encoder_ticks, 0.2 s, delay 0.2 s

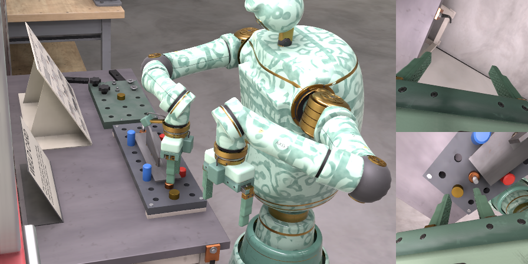R joints 93 -4 -82 88 -139 120 80, 415 98 97, 1 1 -100, -51 -86 -1, 43. L joints 113 81 -84 118 150 -134 107, 390 400 196, -1 0 -100, -34 94 0, 110. Torso joints 277. Base. Camera 842 1433 965, -30 -83 -47, -95 31 6
3105,2001,1110,3049,466,3418,2962,43,3329,2975,1089,3388,3754,528,3269,110,277,0,0,2048

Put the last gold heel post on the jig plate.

3134,2211,1148,3249,506,3471,2926,43,3328,2975,1089,3388,3752,530,3268,110,277,0,0,2048
